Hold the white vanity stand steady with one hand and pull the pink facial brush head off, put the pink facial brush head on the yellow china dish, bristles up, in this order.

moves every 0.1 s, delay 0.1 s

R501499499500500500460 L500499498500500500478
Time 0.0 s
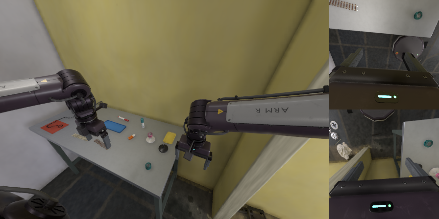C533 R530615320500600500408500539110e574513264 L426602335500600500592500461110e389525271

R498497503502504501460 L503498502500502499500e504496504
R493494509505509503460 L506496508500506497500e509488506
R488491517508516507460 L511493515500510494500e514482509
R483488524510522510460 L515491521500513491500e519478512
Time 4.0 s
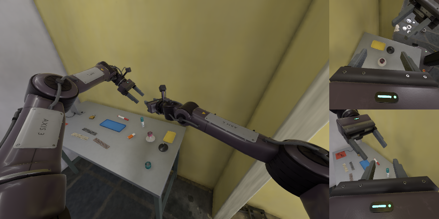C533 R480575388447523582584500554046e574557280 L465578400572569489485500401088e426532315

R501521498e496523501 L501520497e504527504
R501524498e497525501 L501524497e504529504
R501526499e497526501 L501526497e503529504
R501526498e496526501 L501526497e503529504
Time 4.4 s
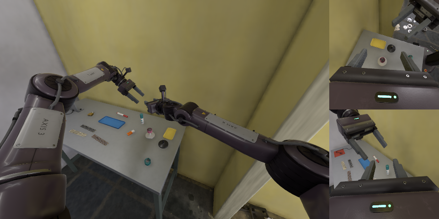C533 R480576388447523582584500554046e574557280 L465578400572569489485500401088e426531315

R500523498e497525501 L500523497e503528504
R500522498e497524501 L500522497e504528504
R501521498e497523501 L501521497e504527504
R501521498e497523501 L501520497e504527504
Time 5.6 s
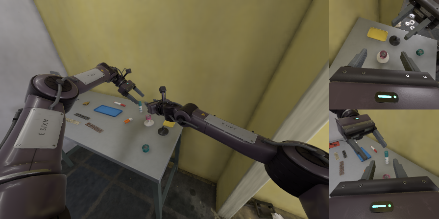C533 R480577389447523582584500554046e574558280 L465579400572569489485500401088e426532316

R501521498e497524501 L501521497e504527504
R501522498e497524501 L501522498e503528504
R501522498e497524501 L500522498e503528504
R500521499e497524501 L500521497e504527504
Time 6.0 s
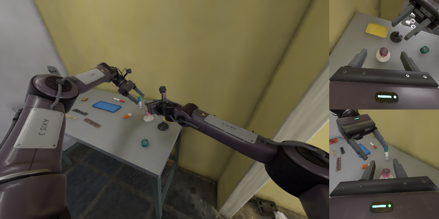C533 R480577389447523582584500554046e574558281 L465579400572569489485500401088e426532316

R500521499e497523501 L501521497e504527503
R500521498e497523501 L501520498e503527503
R501519498e497523501 L500520498e503527503
R501517498e497522501 L500517497e504526503
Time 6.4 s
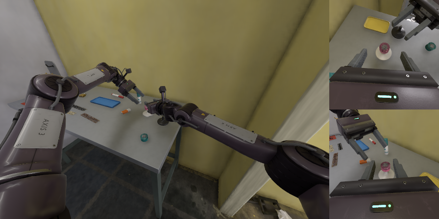C533 R480577389447523582584500554046e574557281 L465579400572569489485500401088e426532316

R501514499e497519501 L501513497e505523503
R500509498e497513501 L501509498e504518503
R500504498 L501505498e503511504
Le503506504
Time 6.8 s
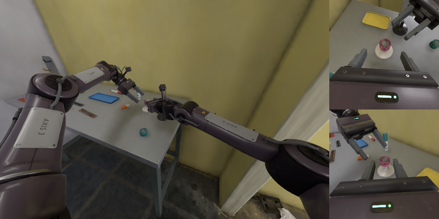C533 R480575388447523582584500554046e574557281 L465577400572569489485500401088e426532316

hold
hold
R499503503 L506510496500500499500
R496506508499500500500 L513521494
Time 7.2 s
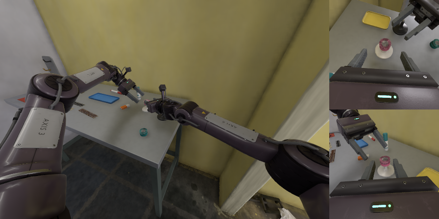C533 R480575389447523582584500554046e574558281 L465578400572568489485500401088e426533316

R494509512 L516527494
R493509513499500499500 L516526495
R492509513 L514522495
R492509512 L511516496
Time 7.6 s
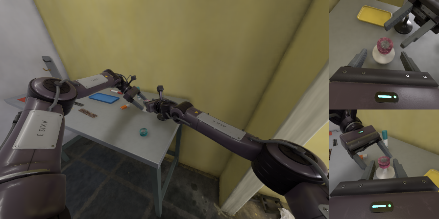C533 R476579395447525581584500554046e567559282 L472589399573568489485500401088e424535316

R493508510 L508511497
R496505507 L505507497500500500471
R497503504
R499501502
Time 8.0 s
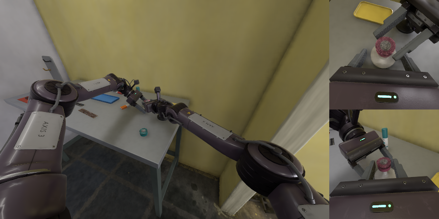C533 R473582399447525581584500554046e558561283 L475594398573568489485500401088e424537316

L501499498
hold
hold
R501499498500500500480
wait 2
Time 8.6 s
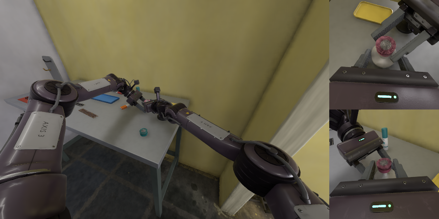C533 R473583400447525581584500554046e556561283 L475594398573568489485500401069e424537316

hold
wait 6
R502499498
hold
hold
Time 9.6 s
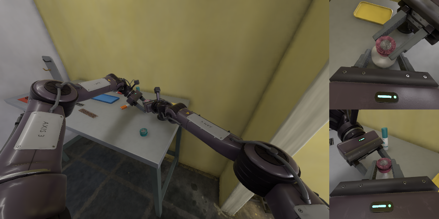C533 R473583400447525581584500555036e556561283 L475594398573568489485500401068e424537316

hold
R501497498
R501495498
R501493498
R501490498
R501488498
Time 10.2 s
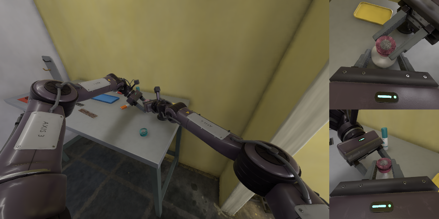C533 R473582400447526581584500554036e556561283 L475594398573568489485500401068e424537316

R501487498
R501488497
R501486498
R501490498
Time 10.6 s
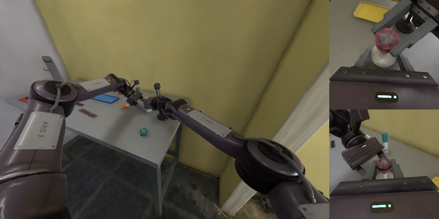C533 R473577400447525581584500554036e557558283 L475594398573568489485500401068e424537316

hold
hold
R501499498
R503499499 L501499498500500500520
R512498500
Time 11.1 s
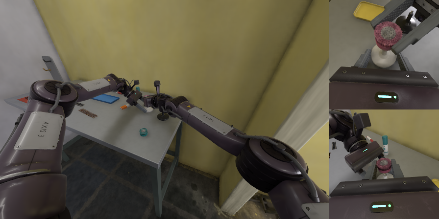C533 R473575400447525581584500554036e557557283 L475594398573568489485500401068e424537316

R524498501499501499500
R536498502498500499500
R543499503498500499500
R546502504498500499500
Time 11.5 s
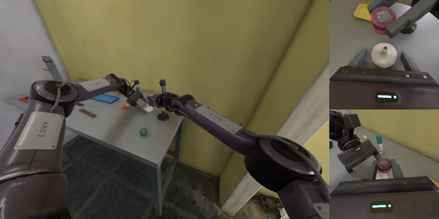C533 R483575401448527581584500554036e563556282 L475594398573568489485500401088e424537316

R545505504497500499500
R543512504497500498500
R539517503498500498500
R528520502498500499500
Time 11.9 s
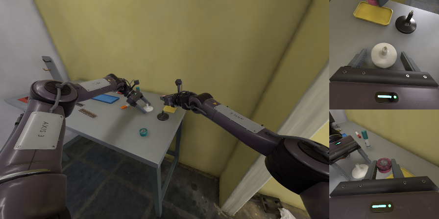C533 R502578404449531580584500554036e574556281 L475594398573568489485500401088e423537316

R517518501
R507511499
hold
R500499498500500499500
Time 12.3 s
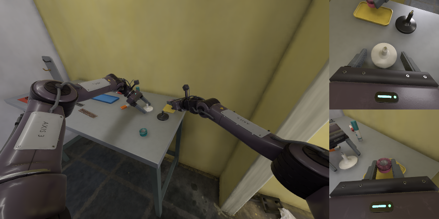C533 R510585405449533579584501554036e577559280 L475594398573568489485500401088e423537316

hold
hold
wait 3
L500498499
hold
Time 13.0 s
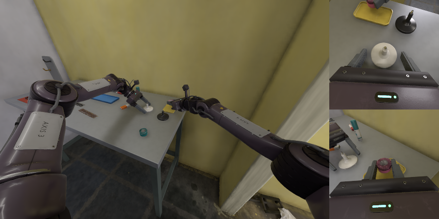C533 R510585405449534579584500554036e577559280 L475594398573568489485500401088e423537316

hold
hold
R501506498
R501513499
R500514499
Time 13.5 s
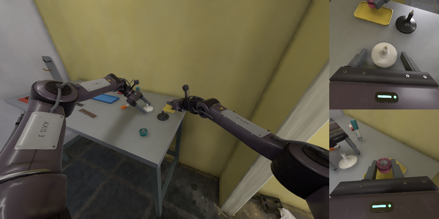C533 R510586405449534579584500554036e577559280 L475594398573568489485500401088e424537316

R500510498
R500506498
R501503498
R500501498
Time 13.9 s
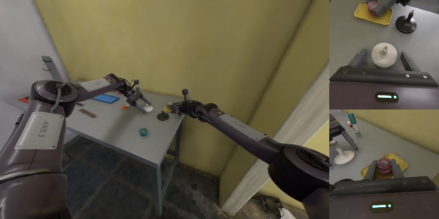C533 R510591405449534579584500554036e577562280 L475594398573568489485500401088e423537316

hold
hold
hold
R501499498500500501510
R501499498500500501509
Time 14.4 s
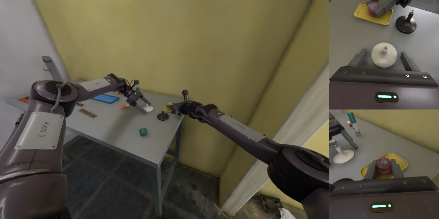C533 R510592405449533579584500554036e576562280 L475594398573568489485500401088e423537316

hold
hold
hold
hold
R501495498 L498493498
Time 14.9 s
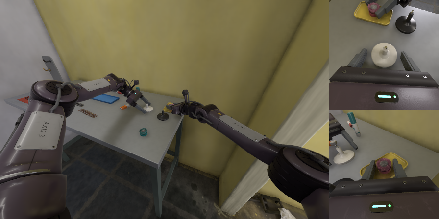C533 R510592405449533579584501554045e577563280 L474594398573568489485500401088e423537316

R501490498 L493483499
R502478496 L488472500
R504464493 L484464501
R508457486 L481459501
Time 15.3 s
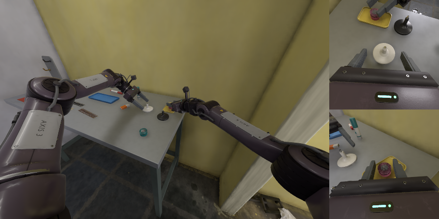C533 R511586404449533579584501554045e578560279 L470586399573568489485500401088e424535315

R513460477 L481458500
R514472478 L484463500
R507487488 L488471500
L492483499
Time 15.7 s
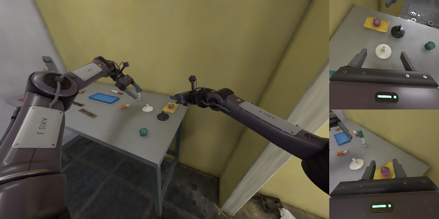C533 R516571397449533580584501554045e588552276 L462569400573568489485500401088e426531316

hold
L500498498
hold
hold
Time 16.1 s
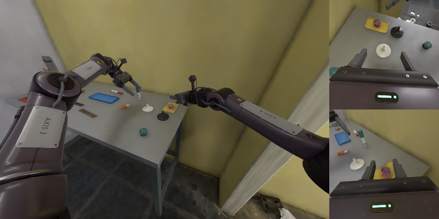C533 R515571397449533579584501554045e588552275 L461566400573568489485500401088e428531316

hold
L500499497
hold
hold
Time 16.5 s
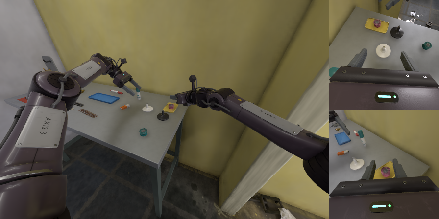C533 R515571397449533579584501554045e588552275 L461566400573568489485500401088e428531316

hold
hold
hold
hold
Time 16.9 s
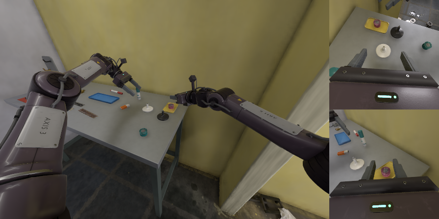C533 R515571397449533579584501554045e588552275 L461566400573568489485500401088e428531316

done
